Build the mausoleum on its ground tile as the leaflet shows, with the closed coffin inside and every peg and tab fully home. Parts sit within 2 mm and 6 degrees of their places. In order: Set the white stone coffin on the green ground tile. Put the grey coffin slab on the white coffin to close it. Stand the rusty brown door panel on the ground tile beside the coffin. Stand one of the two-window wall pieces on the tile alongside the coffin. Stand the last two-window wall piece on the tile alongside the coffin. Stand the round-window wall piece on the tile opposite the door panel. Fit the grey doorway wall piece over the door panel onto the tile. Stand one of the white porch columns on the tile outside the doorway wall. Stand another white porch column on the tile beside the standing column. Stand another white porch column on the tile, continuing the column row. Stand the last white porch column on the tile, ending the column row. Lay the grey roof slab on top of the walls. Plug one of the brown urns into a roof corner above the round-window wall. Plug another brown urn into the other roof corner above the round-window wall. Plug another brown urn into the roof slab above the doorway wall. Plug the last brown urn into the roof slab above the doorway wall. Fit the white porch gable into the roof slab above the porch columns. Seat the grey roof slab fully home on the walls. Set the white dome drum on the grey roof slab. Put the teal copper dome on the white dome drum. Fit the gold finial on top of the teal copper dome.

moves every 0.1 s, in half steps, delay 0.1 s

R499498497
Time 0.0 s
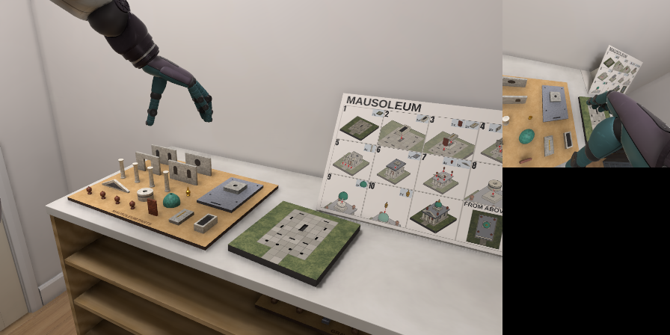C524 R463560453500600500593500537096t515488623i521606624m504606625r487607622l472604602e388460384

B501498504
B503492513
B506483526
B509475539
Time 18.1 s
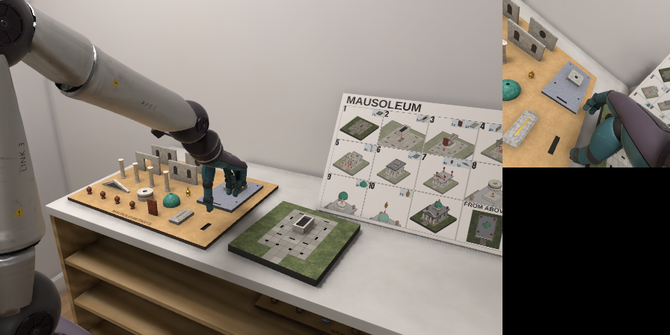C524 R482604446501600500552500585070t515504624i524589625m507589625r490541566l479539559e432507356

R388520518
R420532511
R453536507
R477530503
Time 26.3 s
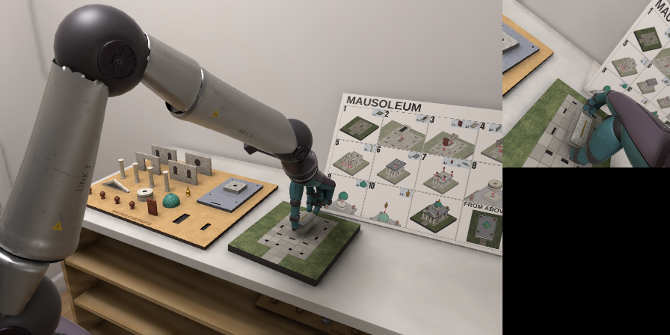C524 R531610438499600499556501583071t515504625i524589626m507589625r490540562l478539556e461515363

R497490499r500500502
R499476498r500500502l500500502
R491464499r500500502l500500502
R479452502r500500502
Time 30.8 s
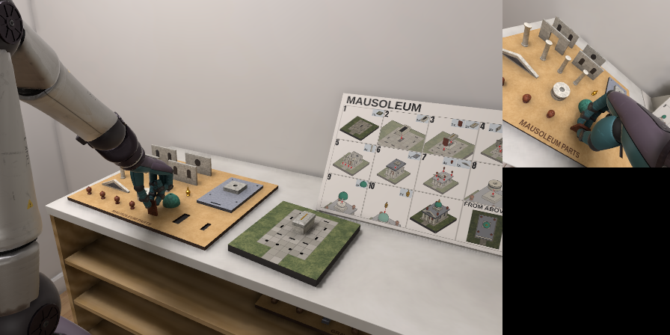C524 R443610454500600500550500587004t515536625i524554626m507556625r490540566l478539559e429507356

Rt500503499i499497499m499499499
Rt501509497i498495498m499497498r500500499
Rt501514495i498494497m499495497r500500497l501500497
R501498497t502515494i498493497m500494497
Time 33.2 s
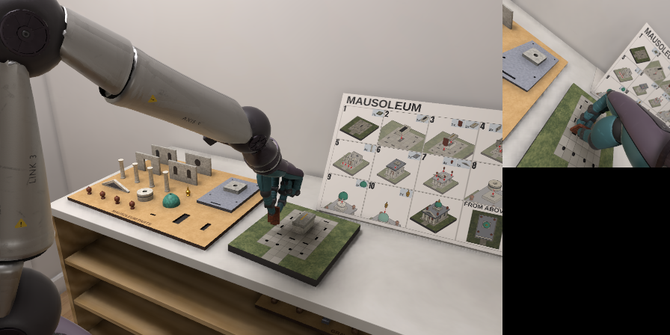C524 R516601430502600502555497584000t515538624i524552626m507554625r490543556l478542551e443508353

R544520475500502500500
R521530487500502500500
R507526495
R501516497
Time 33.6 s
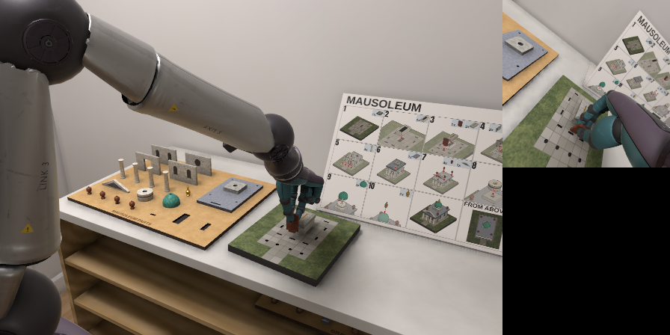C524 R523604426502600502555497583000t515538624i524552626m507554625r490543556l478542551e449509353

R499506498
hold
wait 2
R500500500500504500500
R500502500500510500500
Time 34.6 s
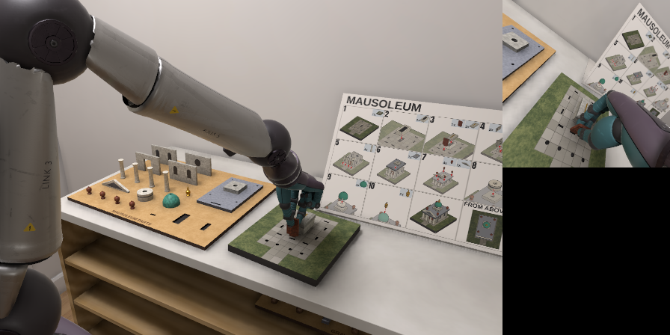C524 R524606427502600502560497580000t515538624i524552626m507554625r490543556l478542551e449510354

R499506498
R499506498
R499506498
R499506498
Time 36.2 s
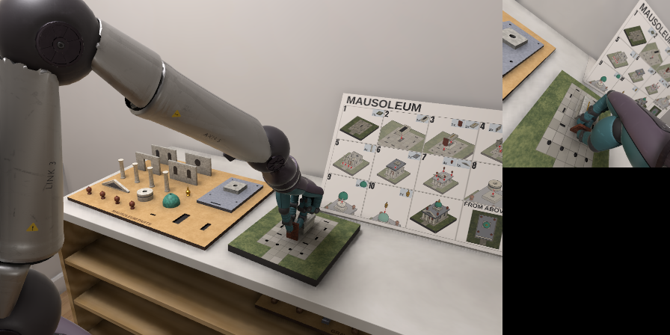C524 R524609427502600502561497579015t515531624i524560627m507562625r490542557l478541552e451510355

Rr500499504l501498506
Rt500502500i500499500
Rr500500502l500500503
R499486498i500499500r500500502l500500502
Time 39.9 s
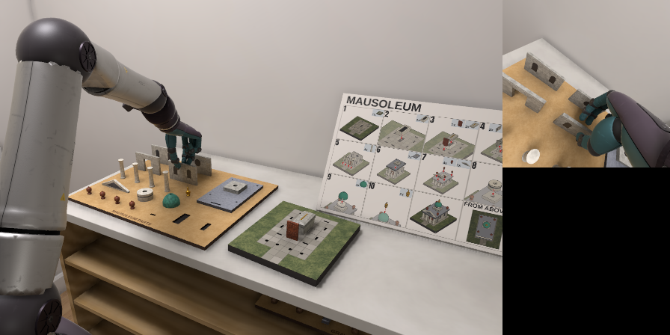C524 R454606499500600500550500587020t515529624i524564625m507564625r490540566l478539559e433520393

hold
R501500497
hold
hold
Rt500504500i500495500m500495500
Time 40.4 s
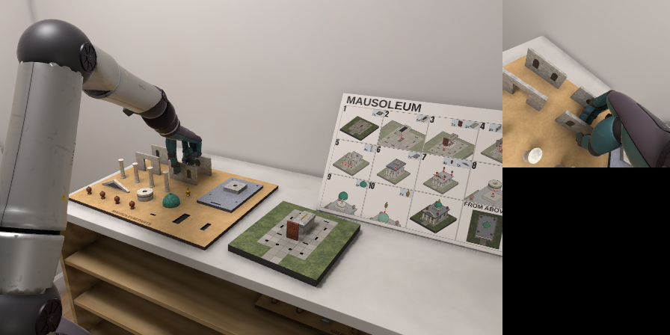C524 R454608499500600500550500587020t515529624i524564625m507564625r490540566l478539559e433520393

hold
Rt500504500i500495500m500494500
Rt500504500i500495500m500494500
Rt500504500i500495500m500494500
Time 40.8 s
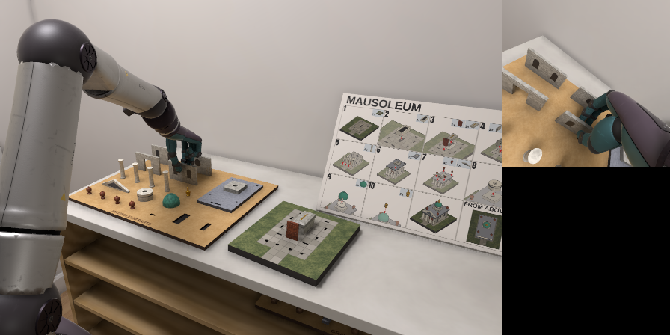C524 R454608499500600500550500587010t515534624i524559626m507558626r490540566l478539559e433520393

Rt500504500i500494500m500494500
Rt500504500i500494500m500497500
Rt500504499i500498499m499498498
Rt501511496i499497498m499495497r500500498l501500498
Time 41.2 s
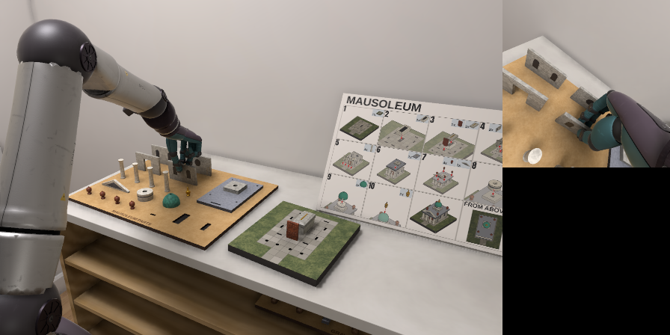C524 R454608499500600500550500587003t515535625i524554626m507554626r490540566l478539559e433520393

Rt502517493i498494496m499492495r500500497
R501494497i498493497l501500497
R501484497t502516494i498491497m499491496r500500497
R508470492500496500500i498492497r500500497l500500498
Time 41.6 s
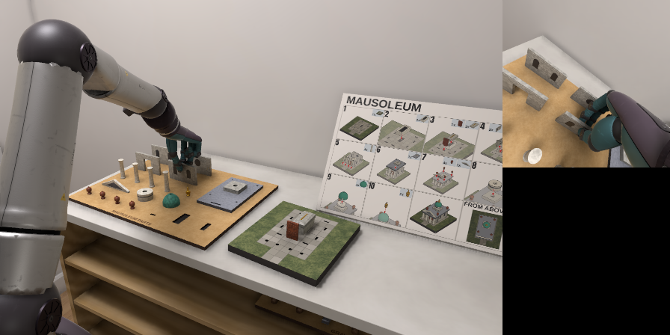C524 R454607499500600500550500587001t515538624i524554625m506554625r490540563l479539556e433520393

R519454483500490500500r500500497l500500498
R540450466500480500500r500500497l500500498
R564452445502468499500
R583462429502458499500r500501497l500501498
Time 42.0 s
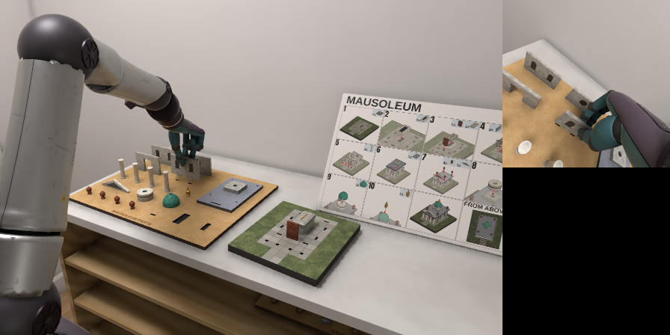C524 R459601496500600500542500591001t515538624i524554625m506553625r491540559l479539554e438517387

R594470420502452499500
R598474418503450501500
R600478417503448501500r499501499l500501499e597502421
R600478417503448501500e598510423
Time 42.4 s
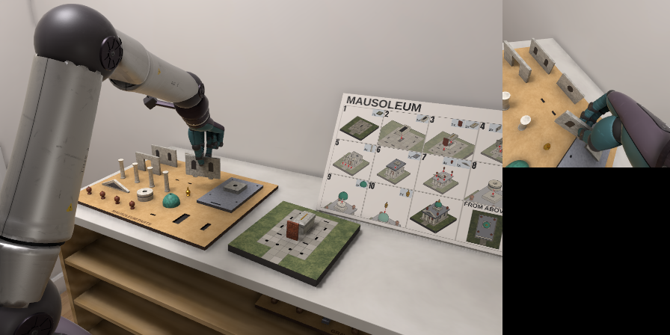C524 R472597485500600501521499598001t515538624i524554625m506553625r491541557l479540552e448515378

R601478415502448499500
R603478414502448499500t501516495r500501499l500501499
R603478414502448499500
R602480417503448501500
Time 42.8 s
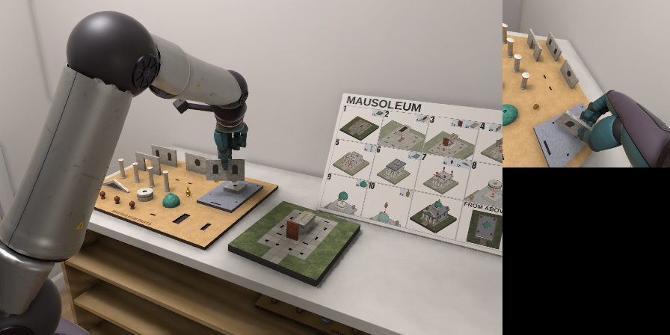C524 R488594473500600501493499600001t515538624i524554625m506553626r490542556l478542551e462517366

R602480417503448501500
R599480416501448502500
R599480416500450500500
R599480416500450500500
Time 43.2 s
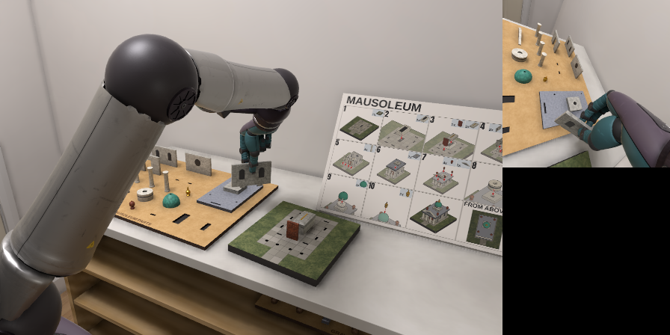C524 R504591460499600502466498594001t515538624i524554625m506553626r490542556l478542551e475522359

R599482416502450499500
R600486417502448499500
R599492416500448500500
R598504418500448500500
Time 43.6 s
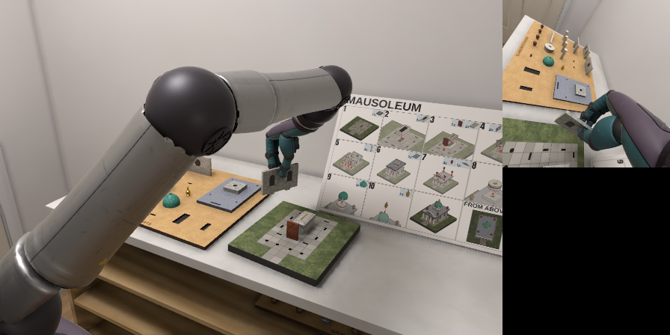C524 R520588447499600503441497581001t515538624i524554625m506553626r490542556l478542551e485530356

R598516418500450500500
R588538425500454500500
R570560439500462500500
R547572457498474501500
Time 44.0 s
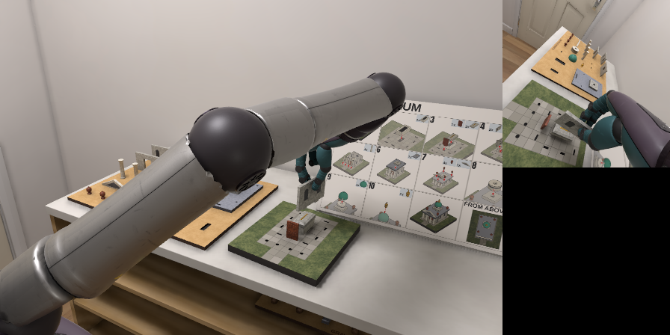C524 R536593434498600503421496561001t515538624i524554625m506553626r490542556l478542551e497545359

R525570477
R511552489
R501532497500498500500
hold
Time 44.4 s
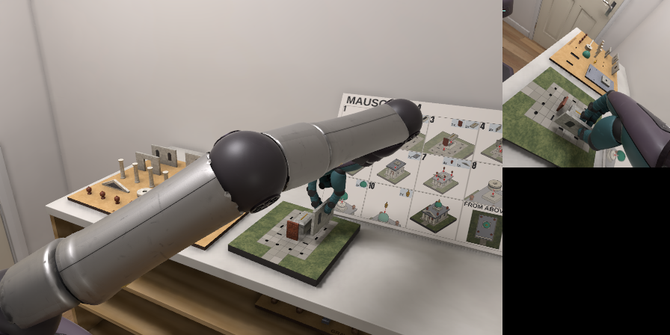C524 R540602431497600502417496556001t515538624i524554625m506553626r490542556l478542551e500550360

hold
hold
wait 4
R496496500
hold
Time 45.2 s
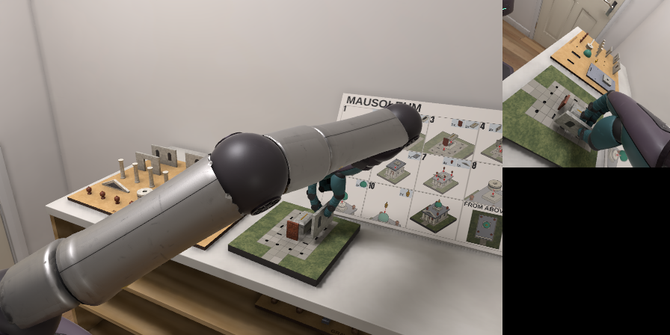C524 R540603431497600502417496556001t515538624i524554625m506553626r490542556l478542551e501550360

hold
hold
R497500499501496497500
R497504497501494497500
R495506498
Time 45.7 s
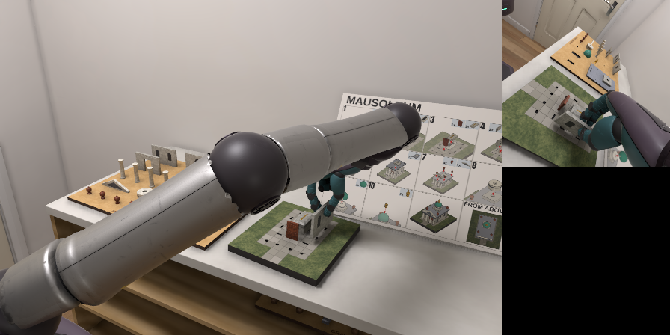C524 R540603431497600503416496555001t515538624i524554625m506553626r490542556l478542551e500550360

R496506500t500516494r500501500
R497506499
R497506499
R497508499
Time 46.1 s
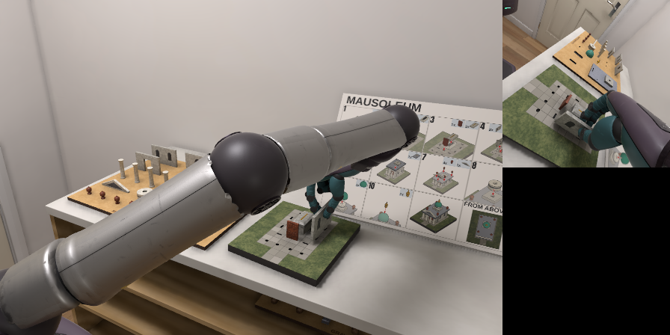C524 R539604431498600503415497553001t514538624i523554625m506554626r490543556l478542551e500550359

R497508499
R497506499
R499506498
hold
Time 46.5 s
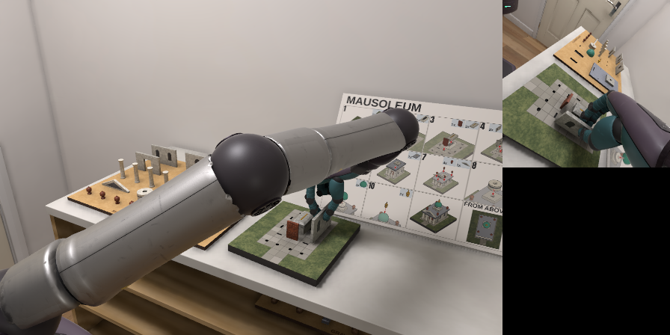C524 R539606431498600503415497553001t514538624i523554625m506554626r490543556l478542551e501550359

hold
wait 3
Rt500508498i499496499m500495498
R497498499t500499500i500499500m500499500
Rt500498500i500502500m500502500
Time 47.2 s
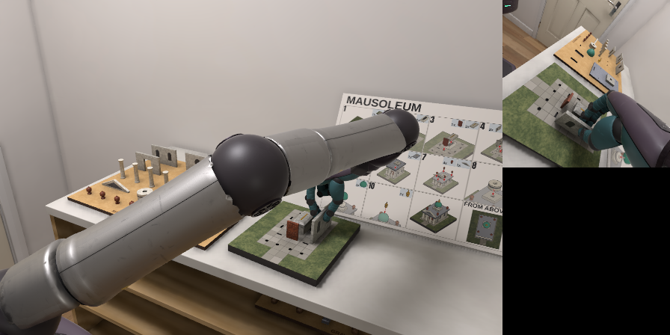C524 R539606431498600503415497553001t514538624i523554625m506554626r490543556l478542551e501551359

Rt500496500i500504500m500504500
Rt500492499i501512500m500511499r500499502l500499501
Rt501493500i500509500r500500504l501498505
Rt501497500i500505500m500506500r500499504l500499503
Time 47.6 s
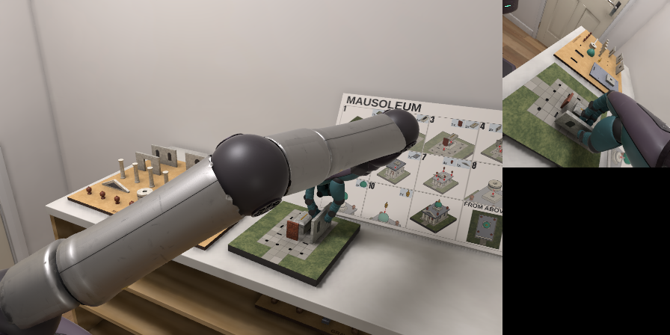C524 R539606431498600503415497553012t514532624i524559626m506559626r490543557l478542551e501551359

Rl501499505
Rr500497504l500499504
Rr500498504
R498486501l500500502
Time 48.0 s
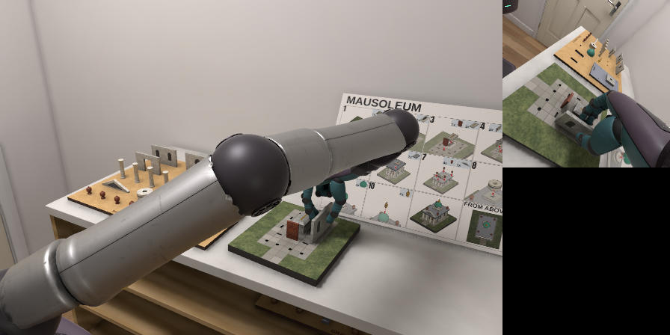C524 R539606431498600503415497553020t515529624i524565626m506565626r490541562l479540557e501550359

R498466501r500500502
R493448505500502500500r500500502l501500501
R483438511500506500500
R463442531500514500500
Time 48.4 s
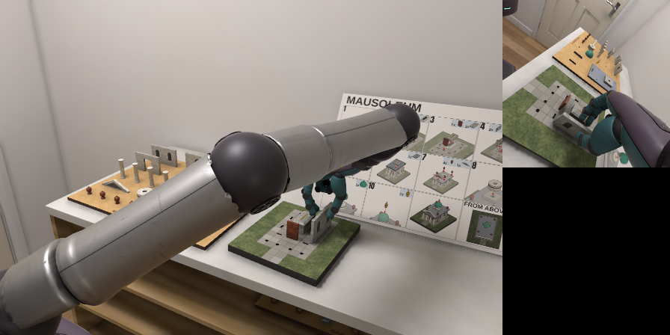C524 R539602431498600503416497554020t515529624i524565626m506565626r490540565l478540559e500550360

R439454556499524498500
R416470578500534500500e463444489
R400484593500540500500
R392492601500546500500
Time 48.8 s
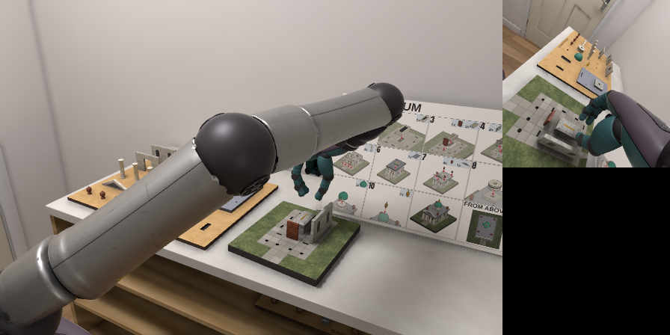C524 R532595438499600503422497562020t515529624i524565626m506565626r490540566l479539560e496543359

R388498605500546500500
R386498606500548500500
R386500606500548500500
R388498605500548500500
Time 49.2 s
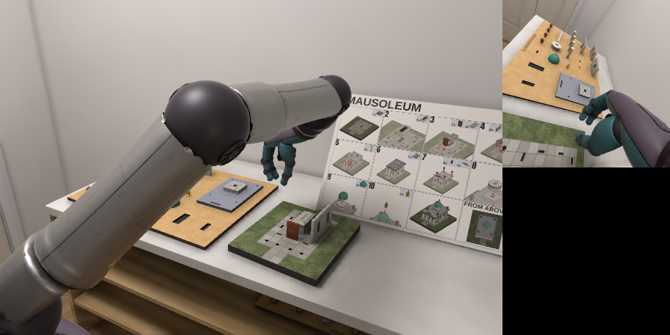C524 R513594457499600502442498581020t515529624i524565626m506565626r490540566l479539560e485531361

R388498605500546500500
R388498605500546500500
R390498604500546500500
R390498604502548499500
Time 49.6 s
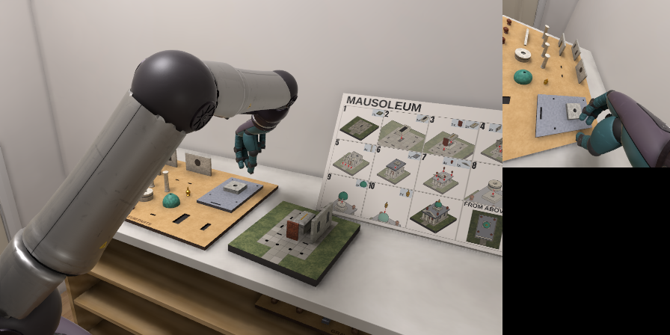C524 R495594473499600501464499593020t515529624i524565626m506565626r490540566l479539560e475525369

R390498604502548499500
R387498603502548499500
R388496605500546500500
R388496605500546500500
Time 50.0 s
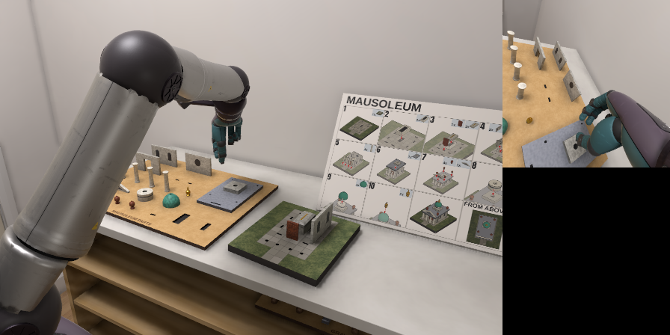C524 R480594488500600501486499599020t515529624i524565626m506565626r490540566l479539560e465522377

R390496604500546500500
R390498604502548499500
R390496604502548499500
R388496605502548499500
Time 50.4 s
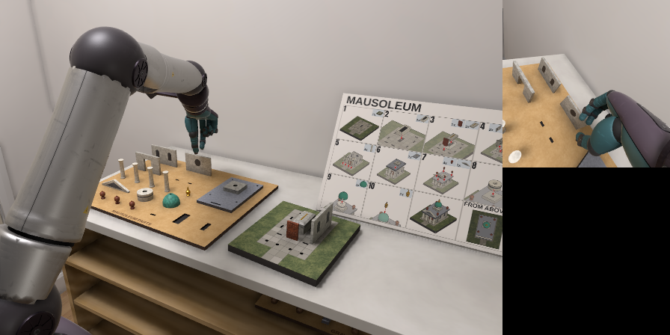C524 R463594504500600500511500599020t515529624i524565626m506565626r490540566l479539560e451523391

R388496605500548500500
R392504599500544500500
R401514591500542500500
R421524572501532497500
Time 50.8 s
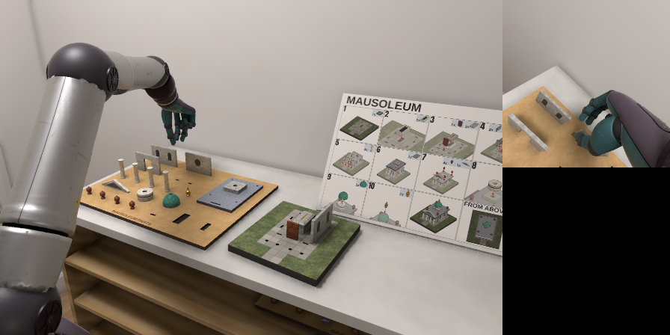C524 R443595523499600500538501592020t515529624i524565626m506565626r490540566l479539560e431534409

R447534546502522499500
R471534523502512499500
hold
hold
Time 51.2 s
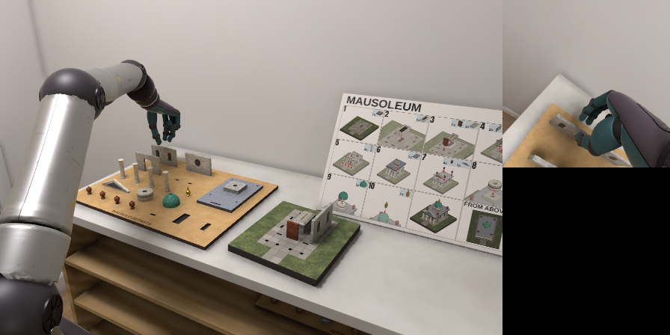C524 R435599530500600500549500587020t515529624i524565626m506565626r490540566l479539560e426541416

hold
hold
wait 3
R505498496
hold
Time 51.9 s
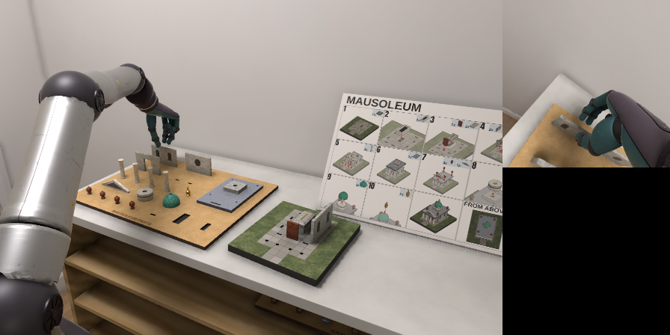C524 R434601531500600500550500587020t515529624i524565626m506565626r490540566l479539560e425541416

hold
hold
hold
R501512497
R501526497
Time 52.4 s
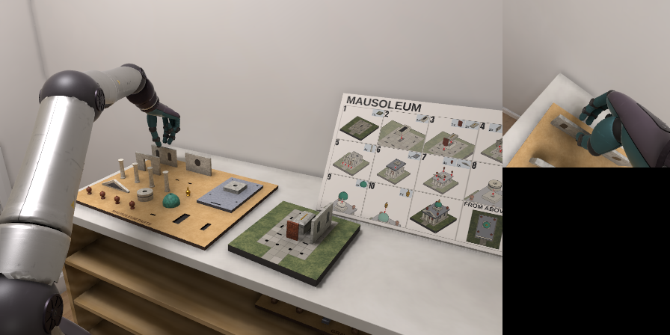C524 R435601531500600500550500587020t515529624i524565626m506565626r490540566l479539560e425541416

R501538497
R499540498
R499528498
hold
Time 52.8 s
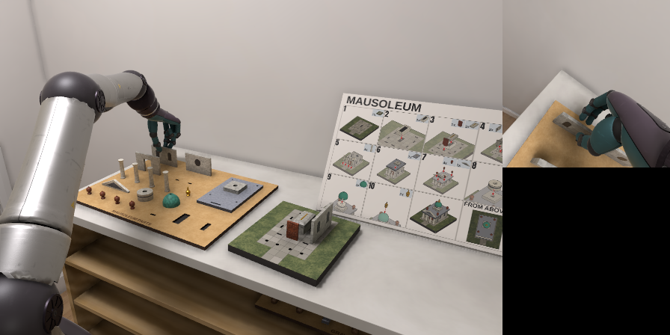C524 R435606531500600500550500587020t515529624i524565626m506565626r490540566l479539560e425542417

hold
hold
hold
Rt500505500i500494500m500494500
hold
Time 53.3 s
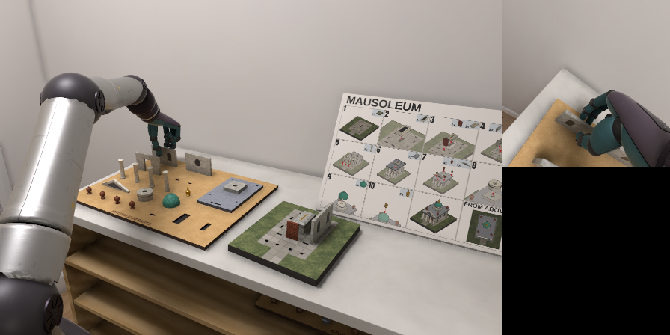C524 R435608531500600500550500587020t515530624i524564626m506565626r490540566l479539560e425542417

Ri500494500m500494500
Rt500504500i500494500m500494500
Rt500504500i500494500m500494500
Rt500504500i500493499m500494499
